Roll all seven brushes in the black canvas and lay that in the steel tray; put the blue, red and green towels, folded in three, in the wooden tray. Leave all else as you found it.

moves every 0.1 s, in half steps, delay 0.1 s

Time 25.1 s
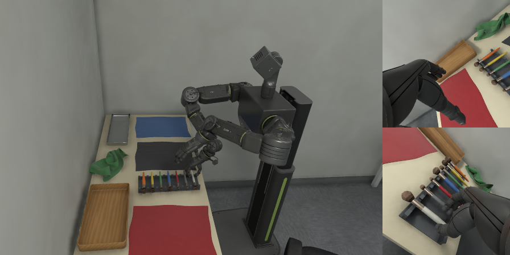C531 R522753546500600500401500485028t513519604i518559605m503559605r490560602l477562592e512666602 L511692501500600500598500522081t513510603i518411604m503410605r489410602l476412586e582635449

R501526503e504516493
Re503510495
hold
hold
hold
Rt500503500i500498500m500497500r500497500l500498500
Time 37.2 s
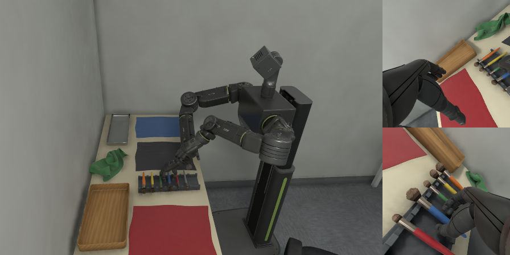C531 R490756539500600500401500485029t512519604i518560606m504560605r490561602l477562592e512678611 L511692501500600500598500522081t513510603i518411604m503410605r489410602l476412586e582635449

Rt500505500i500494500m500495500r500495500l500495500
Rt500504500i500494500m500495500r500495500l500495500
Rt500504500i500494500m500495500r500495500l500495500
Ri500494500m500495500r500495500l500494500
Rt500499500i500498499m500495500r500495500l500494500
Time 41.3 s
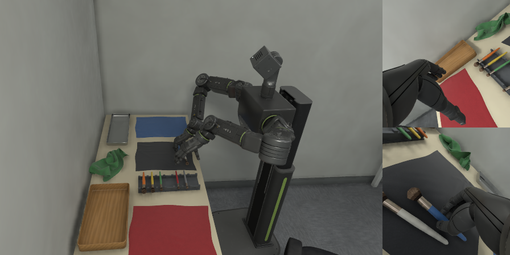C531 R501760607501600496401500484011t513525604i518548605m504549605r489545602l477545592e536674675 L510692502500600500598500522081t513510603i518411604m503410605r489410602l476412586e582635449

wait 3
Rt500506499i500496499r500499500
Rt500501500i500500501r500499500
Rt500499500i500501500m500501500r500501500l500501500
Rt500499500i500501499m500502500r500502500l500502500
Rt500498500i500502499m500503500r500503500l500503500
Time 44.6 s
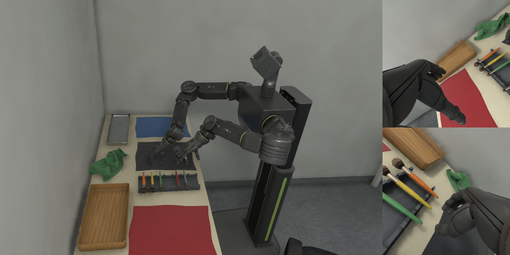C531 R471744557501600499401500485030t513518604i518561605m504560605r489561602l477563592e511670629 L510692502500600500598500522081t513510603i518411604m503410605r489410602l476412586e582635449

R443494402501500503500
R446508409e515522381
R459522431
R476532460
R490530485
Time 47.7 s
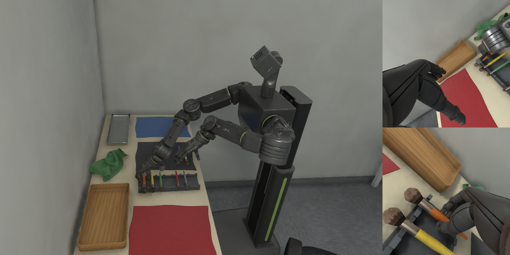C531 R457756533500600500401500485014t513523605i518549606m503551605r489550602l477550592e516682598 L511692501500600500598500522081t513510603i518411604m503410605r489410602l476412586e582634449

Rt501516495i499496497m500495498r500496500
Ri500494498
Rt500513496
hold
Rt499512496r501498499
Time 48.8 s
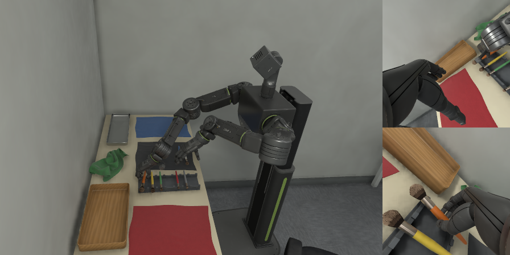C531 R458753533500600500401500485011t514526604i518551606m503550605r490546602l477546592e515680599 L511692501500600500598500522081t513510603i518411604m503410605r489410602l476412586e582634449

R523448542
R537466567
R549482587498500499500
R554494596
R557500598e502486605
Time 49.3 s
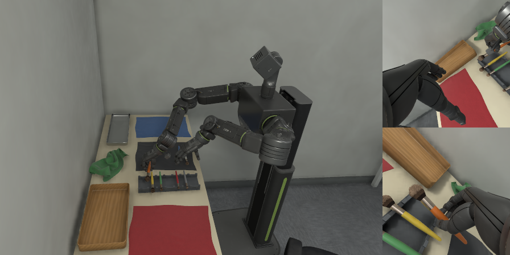C531 R464744545499600499401499485011t514526605i518551606m503550605r490546602l477545592e511672614 L511692501500600500598500522081t513510603i518411604m503410605r489410602l476412586e582635449

R557502598499500497500e508488601
R557502598t497512496m500496499e513486600
R557502598498500499500e520488601
R557502598498500499500
R557502598
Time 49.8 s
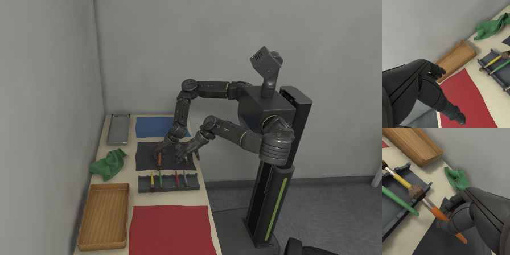C531 R476744566499600498401499485011t513526605i518550605m503549606r490547603l477545592e513669637 L511692502500600500598500522081t513510603i518411604m503410605r489410602l476412586e582635449

R556502600499500497500
R556504600
R557504598499498497500e551492592
R556506595498498499500e557494589
R550516585e555498576
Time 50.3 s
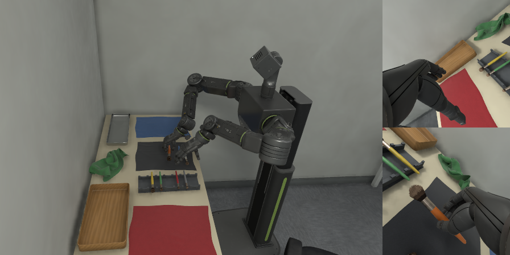C531 R488745588500600497401499484012t511526605i518550605m503550606r490547603l477545592e522668659 L511692502500600500598500522081t513510603i518411604m503410605r489410602l476412586e582635449

R543532572498500499500
R529550547
R515558524
R505556507
R502546501t501512496
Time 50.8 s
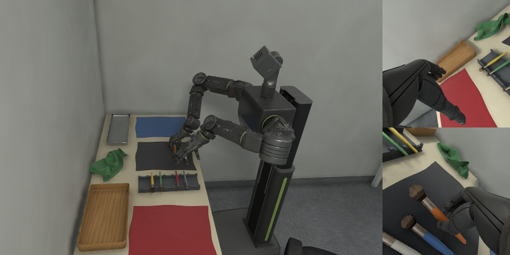C531 R495754599500600495401500484012t511526605i518550605m503550606r490547603l477545592e530671670 L511692502500600500598500522081t513510603i518411604m503410605r489410602l476412586e582635449

R502534501
R503524499
R504514502
R502506501
hold
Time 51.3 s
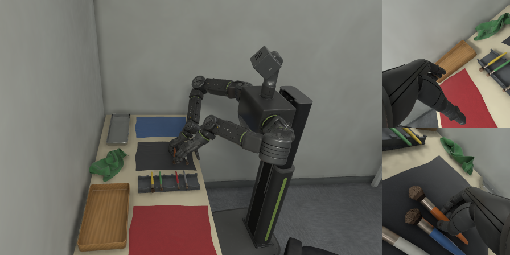C531 R495760600500600496401500484012t512526604i518551606m503549606r490546602l477545592e530675668 L511692502500600500598500522081t513510603i518411604m503410605r489410602l476412586e582635449

hold
Rt500506499i500497499m500498499r500499500
Rt500500501i500500501m500500501r500499500
Rt500499500i500501500m500501500r500501500l500501500
Rt500499500i500502500m500502500r500502500l500502500
Rt500499499i500503499m500503499r500503500l500503500
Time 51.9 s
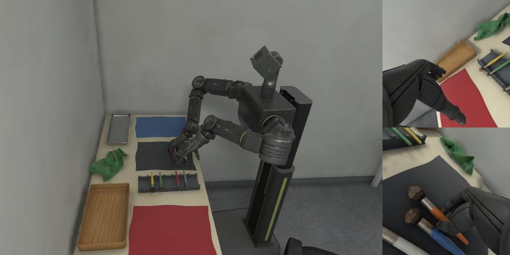C531 R495761600500600496401500484015t512523605i518551606m503550606r490547602l477546592e530675668 L511692502500600500598500522081t513510603i518411604m503410605r489410602l476412586e582635449

Rt500498500i500503500m500503500r500503500l500504500
Rt500494500i500507500m500509500r500509500l500510500
Rt500496500r500509500l500510500
Rr500509500l499510500
Rl500506499
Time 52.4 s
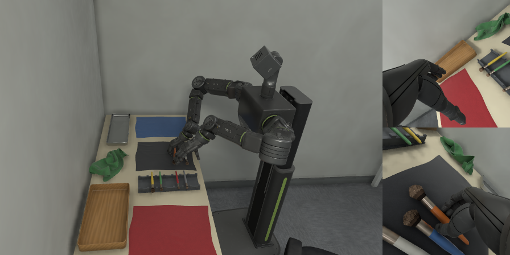C531 R495761600500600496401500484027t512519605i518559606m503559606r490557602l477557592e530676668 L511692502500600500598500522081t513510603i518411604m503410605r489410602l476412586e582635449

hold
hold
R500490500
R500476500e497484501
R496460498
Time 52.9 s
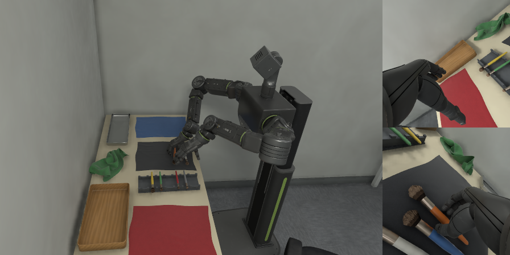C531 R495760600500600496401500484028t512519605i518560606m503560606r490560602l476561591e530675668 L510692502500600500598500522081t513510603i518411604m503410605r489410602l476412586e582635449

R494446495
R489442478
R479448453
R470460428503500499500e451488438
R461474407e439494414
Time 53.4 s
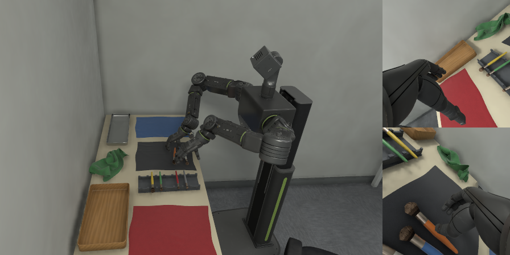C531 R492749595500600495401500484028t512519605i518560606m503560606r490560602l476561591e528670668 L511692502500600500598500522081t513510603i518411604m503410605r489410602l476412586e582635449

R460484395e438496402
R459486393502502501500
R461488394
R461488394501500503500
R461488394501500503500e468506393
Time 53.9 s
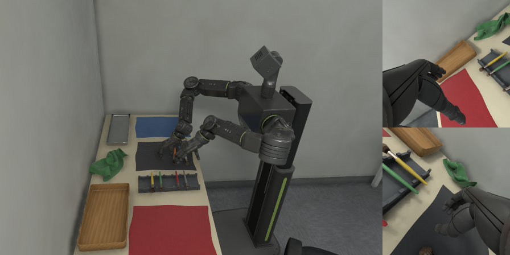C531 R482746572501600498401501485028t512519605i518560606m503560606r490560602l476561591e516669647 L510692502500600500598500522081t513510603i518411604m503410605r489410602l476412586e582634449

R459488393e474500391
R459488393502500501500
R459488393502500501500
R463496399
R466512410501500503500
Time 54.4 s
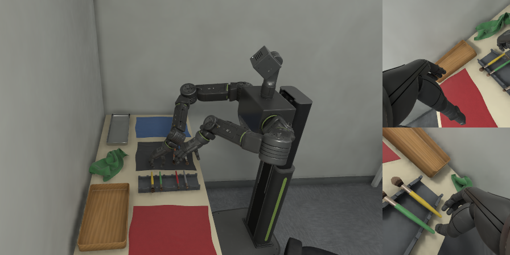C531 R473744548501600499401501485028t512519605i518560606m503560606r490560602l476561591e511670623 L510692501500600500598500522081t513510603i518411604m503410605r489410602l476412586e582635449

R473532431
R483552459
R492556485e512536464
R498552499e510530476
R501538503
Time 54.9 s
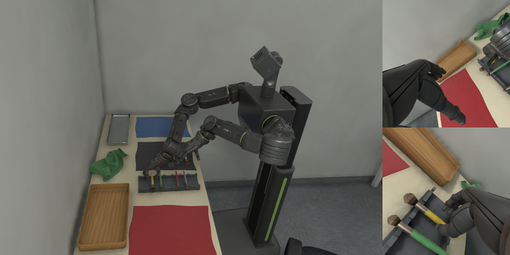C531 R468753535500600500401500485028t512519605i518560606m503560606r490560602l476561591e513677607 L511692501500600500598500522081t513510603i518411604m503410605r489410602l476412586e582635449

hold
hold
hold
hold
Rt500506500i500494500m501494500r500494500l500494500
hold
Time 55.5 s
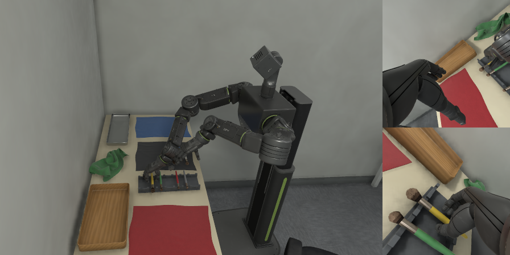C531 R468756536500600500401500485028t512519605i518559606m503560606r490560602l476561591e514680605 L511692501500600500598500522081t513510603i518411604m503410605r489410602l476412586e582634449

Rt500506500i500493500m500494500r500494500l501495500
Rt500505500i500493500m500494500r500494500l501495500
Rt500504500i500493500m500494500r500494500l500495500
Rt500505500i500493500m500494500r500494500
Rt500500499i500498499m500494499r500494500l500496500
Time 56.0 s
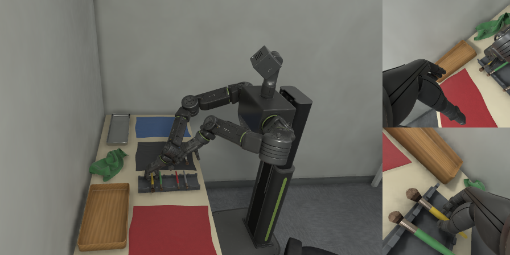C531 R468756536500600500401500485011t512526605i518550606m504550606r490550603l477552591e514680605 L511692501500600500598500522081t513510603i518411604m503410605r489410602l476412586e582634449

Rt501505498i499496498m500499499r500493499l500493500
Rt501511497i499494498m500499499r500495500
Rt501516496i499492498m500499499r500499500
Ri500492497m500498498r500499500
Rt500513496i500491497r500497499
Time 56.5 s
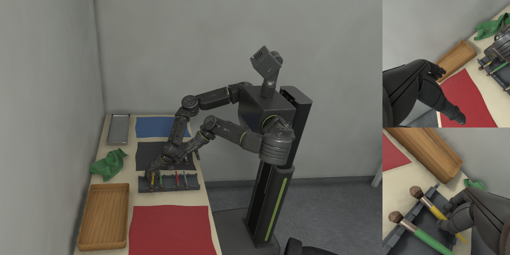C531 R468756536500600500401500485009t513527605i518549606m503548605r489545603l476545591e514680605 L511692501500600500598500522081t513510603i518411604m503410605r489410602l476412586e582634449

Rm500497499
hold
hold
R501484503
R503468504
R503448506
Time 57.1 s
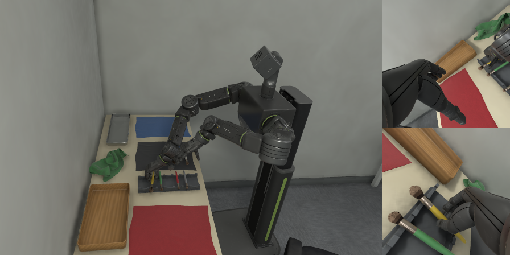C531 R468755536500600500401500485009t513527605i518549606m503548605r489545603l477544591e514680605 L511692501500600500598500522081t513510603i518411604m503410605r489410602l476412586e582634449

R506442514
R515448540t499513496m500498499
R527462564e488464570
R535476584498500499500
R538486595
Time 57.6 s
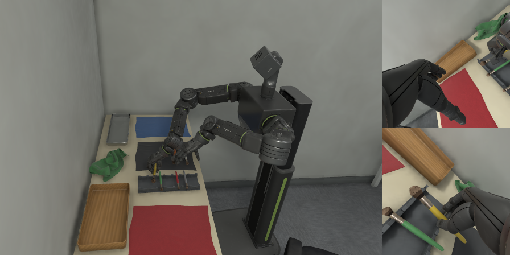C531 R471745543499600499401499485009t513527605i518549606m503548605r489545603l477544591e511673614 L511692501500600500598500522081t513510603i518411604m503410605r489410602l476412586e582635449

R541494598
R542496601498500499500
R544498602e519490598
R544498602t498513496r501496498e524486596
R543498599499500497500e529486595
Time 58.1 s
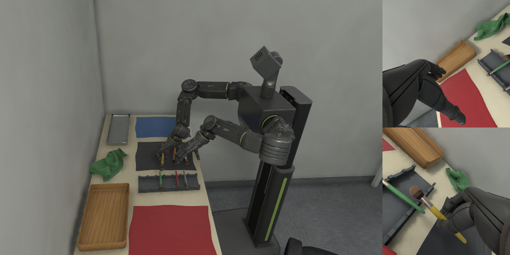C531 R480743564499600498401499485009t513527605i518549606m503548605r489545603l477544591e512670636 L511692502500600500598500522081t513510603i518411604m503410605r489410602l476412586e582635449

R543498599e535486593
R543498599
R542496601498500499500
R543496599
R543496599
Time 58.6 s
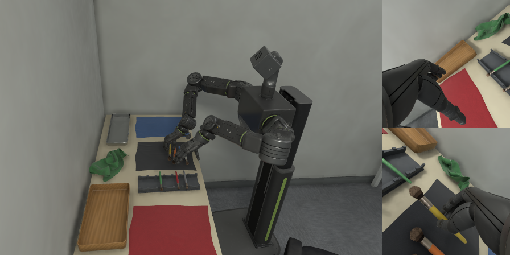C531 R489743586500600497401499485009t513527605i518548606m503548605r489544603l477544591e521667658 L510692502500600500598500522081t513510603i518411604m503410605r489410602l476412586e582635449

R544498597498498499500
R540502596e576492578
R536518582
R528532567
R519548542
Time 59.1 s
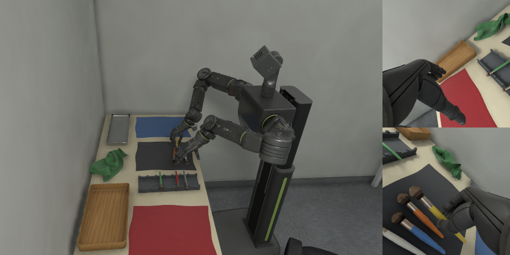C531 R497744607500600495401499484009t513527605i518548606m503548605r489544603l477544591e537666677 L511692502500600500598500522081t513510603i518411604m503410605r489410602l476412586e582634449

R509556521
R503552506t497513496
R503542499
R503532499
R503524499
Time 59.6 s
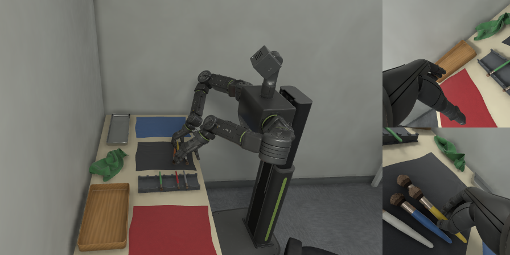C531 R498755610500600496401500484009t512527605i518548606m503548605r489545603l477544591e539670678 L510692502500600500598500522081t513510603i518411604m503410605r489410602l476412586e582634449

R503514499
hold
hold
hold
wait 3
R503498499i499492497m501499500
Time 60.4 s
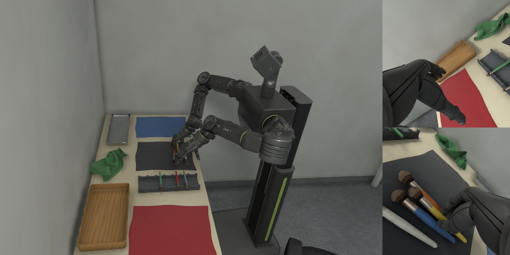C531 R499757610500600496401500484009t512526605i518548606m503548605r489545603l477544591e538672677 L510692502500600500598500522081t513510603i518411604m503410605r489410602l476412586e582634449

hold
hold
Rt499507498i499496498m500499499r501498499
Rt501500500i501500500m499500500r500499500
Rt500499500i500501500m499501500r500501500l500501500
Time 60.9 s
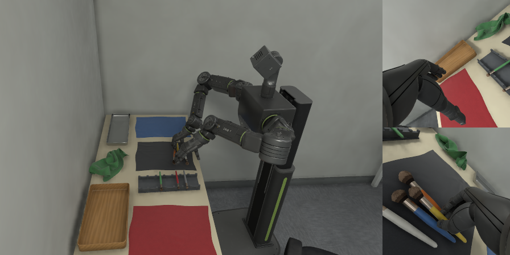C531 R499757610500600496401500484009t512526605i518549606m504548605r489545603l477544591e538672677 L510692502500600500598500522081t513510603i518411604m503410605r489410602l476412586e582634449

Rt500499500i500502500m500502500r500502500l500502500
Rt499498500i500502500m500503500r500503500l500503500
Rt500497500i500503500m500503500r500503500l500504500
Rt500492499i500509499m500508500r500510499l500510500
Rt500492499l500512500
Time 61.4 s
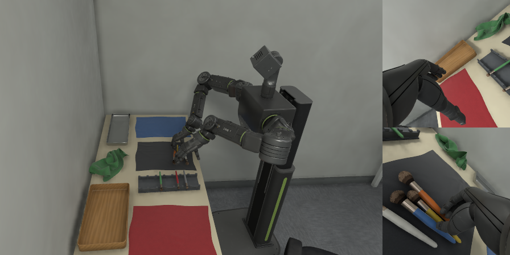C531 R499757610500600496401500484017t512522605i518552606m503552605r489549603l477548591e538672677 L510692502500600500598500522081t513510603i518411604m503410605r489410602l476412586e582634449

Rt500497500m500506500r500508499
Rt500501500i500502500r500505500l500506500
Rt500503500m500501500
hold
R501490498
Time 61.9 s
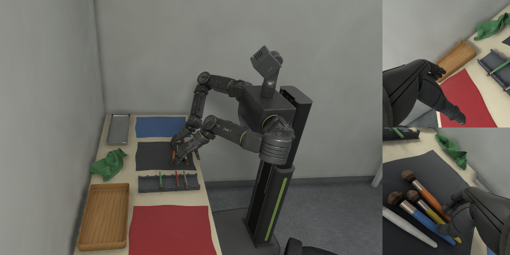C531 R499757610500600496401500484027t512519604i518559605m503559605r489559602l476561591e538672677 L510692502500600500598500522081t513510603i518411604m503410605r489410602l476412586e582634449

R501474498
R501456498e503476506
R501442494
R495442475
R486452441
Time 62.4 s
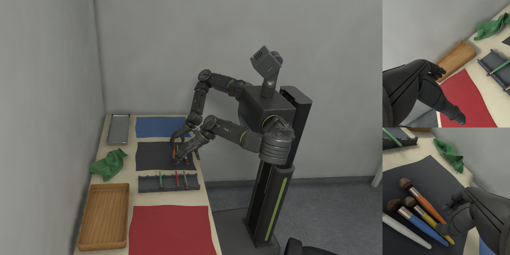C531 R498750610500600496401500484026t512520604i518559605m503559605r489559602l476561591e539668678 L511692502500600500598500522081t513510603i518411604m503410605r489410602l476412586e582635449

R477468411
R471484392503500499500
R468492384e414506394
R470494380502502501500e421508388
R472494381e432506385
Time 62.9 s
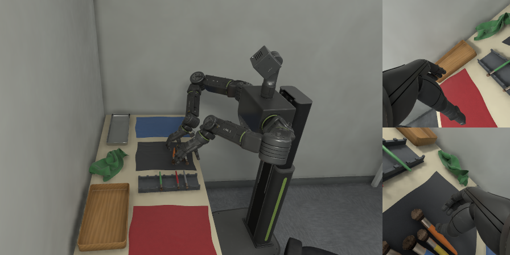C531 R493745589501600497401501484026t512520604i518559605m503559605r489559602l476561591e526668665 L510692502500600500598500522081t513510603i518411604m503410605r489410602l476412586e582635449

R472494381502500501500
R471494383502500501500
R471494383
R470494385501500503500e472510386
R470496385501500503500e479510381
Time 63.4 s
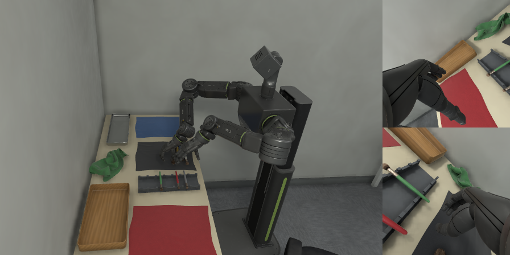C531 R486744563501600499401501485026t512520604i518559605m503559605r489559602l476561591e513670640 L510692502500600500598500522081t513510603i518411604m503410605r489410602l476412586e582635449

R470502389501500503500e487510383
R472514397
R479532419
R488550451
R493558478
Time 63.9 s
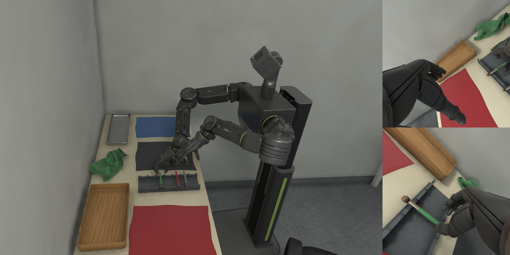C531 R480747540500600500401500485026t512520604i518559605m503559605r489559602l476561591e511673615 L511692501500600500598500522081t513510603i518411604m503410605r489410602l476412586e582635449

R497556496
R501540503
R501522503
hold
R501500503
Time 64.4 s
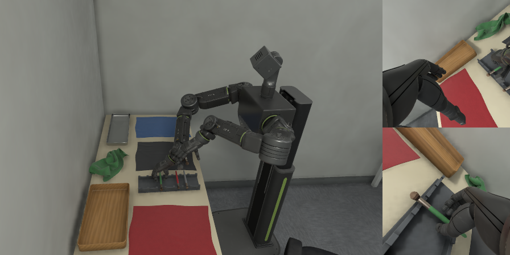C531 R479757538500600500401500485026t512520604i518559605m503559605r489559602l476561591e513680610 L511692502500600500598500522081t513510603i518411604m503410605r489410602l476412586e582635449

hold
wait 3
R500498504
hold
hold
hold
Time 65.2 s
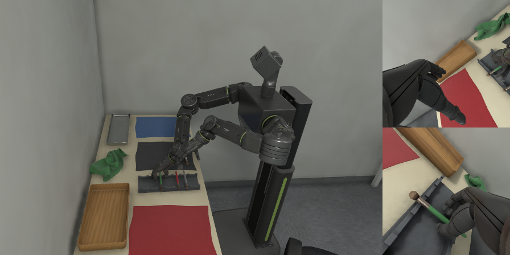C531 R479757538500600499401500485026t512520604i518559605m503559605r489559602l476561591e513681611 L511692501500600500598500522081t513510603i518411604m503410605r489410602l476412586e582635449

Rt500503500i500498500m500497500r500497500l501497500
Rt500505500i500495500m500495500r500494500l501494500
Rt500505500m500495500
Rt500504500i500495500m500495500r500494500l500495500
Rt500504500i500495500m500495500r500494500l500496500
Rt500504500i500495500m500495500r500494500l500496500
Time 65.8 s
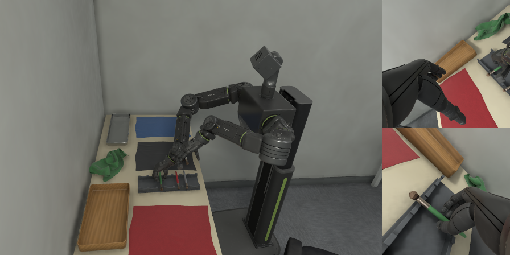C531 R479757538500600499401500485015t512525604i518553605m503552605r489552602l477554591e513681611 L511692501500600500598500522081t513510603i518411604m503410605r489410602l476412586e582635449

Rt500504500i500495500m500495500r500494500l500496500
Rt500505500i500495500m500494500r500494500l500496500
Rt500500499i500495500m500499500r500499499l500496500
Rt500504499i499499499m500499499r501498499l500494500
Rt501509497i499498498m500498498r501498499
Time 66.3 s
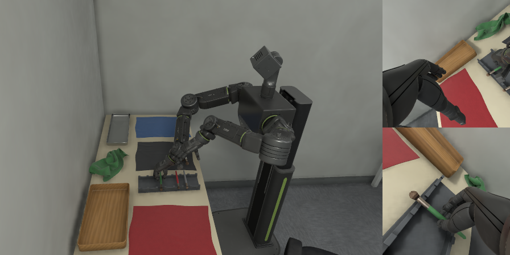C531 R479756538500600499401500485008t512527605i518547606m503548606r489546602l477548592e513680611 L511692501500600500598500522081t513510603i518411604m503410605r489410602l476412586e582635449

Rt501514496i499496498m500497498
Rt501514496i500494498
Ri500493498m501497499
Rt500511496i500492497m501496498r500498499
hold
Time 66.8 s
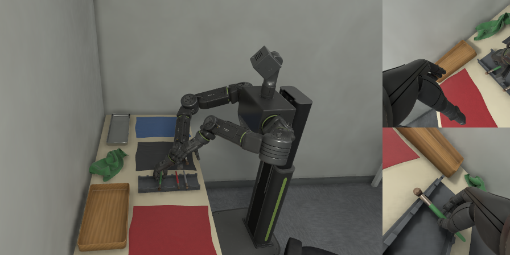C531 R479757538500600499401500485006t513530604i518549606m503548605r490545602l477544591e513681611 L511692501500600500598500522081t513510603i518411604m503410605r489410602l476412586e582635449

hold
R503484504
R503466504e493474501
R503448506e491464509
R509442514
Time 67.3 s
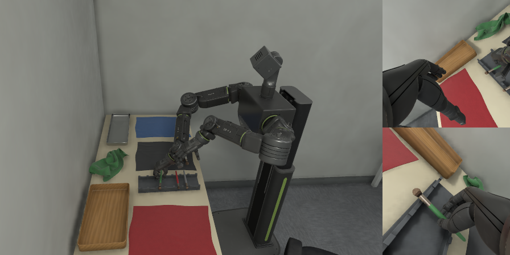C531 R479753538500600499401500485006t513529604i518548605m504547605r489545602l477544591e512679611 L510692501500600500598500522081t513510603i518411604m503410605r489410602l476412586e582635449

R516448538
R527460564500498500500
R537476585500496500500
R541488594e504482595
R544494597501496498500e510482593
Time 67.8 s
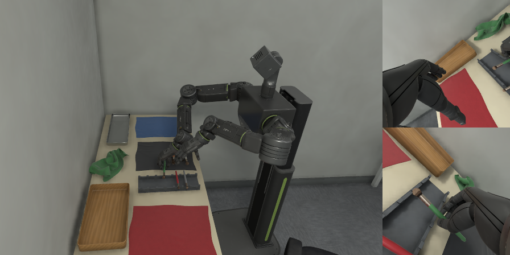C531 R484744550499600499401499484006t513529604i518548605m504547605r489545602l477544591e511672623 L511692501500600500598500522081t513510603i518411604m503410605r489410602l476412586e582634449

R545496600499496497500e516482594
R545496600499496497500t499512496m500497499
R545498600499496497500
R545498600500496500500
R545498600500496500500
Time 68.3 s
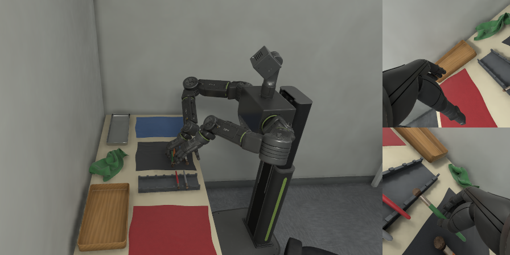C531 R493743571500600498402500481006t513529604i518548605m503547605r489545602l477544591e515669644 L511692502500600500598500522081t513510603i518411604m503410605r489410602l476412586e582635449

R545496598500496500500e551488597
R544496597499496497500e559486594
R544496597501496498500e568488594
R543502595499496497500e577494590
R538516583500496500500e572504574
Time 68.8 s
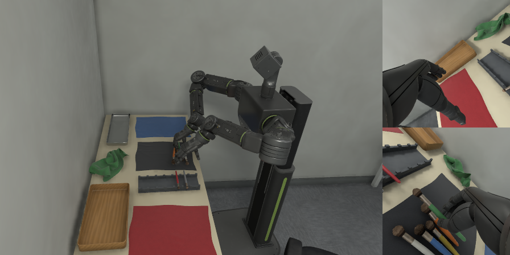C531 R502742593500600498403500478006t513529604i518548605m503547605r489545602l477544591e527667667 L511692502500600500598500522081t513510603i518411604m503410605r489410602l476412586e582635449

R531532566e562518555
R519548542500498500500e536524530
R509554521
R503552506
R502542501
